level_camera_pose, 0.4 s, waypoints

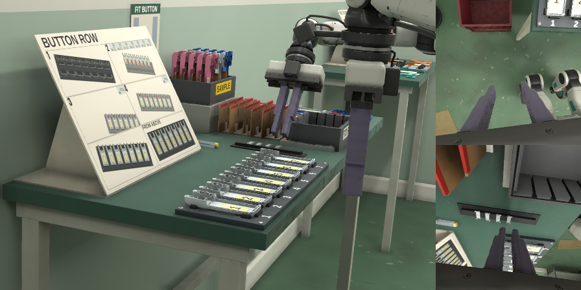R 162 326 1610, -22 82 -53, 92 0 -39, 13. L 201 257 953, 0 100 0, 18 0 98, 51. Base. Camera 379, 1 22 97, 100 -6 0
R541582652478582447592500461013 L550564488500600500518500598051 B500500500

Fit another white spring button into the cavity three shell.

R540587653478582447592500461013
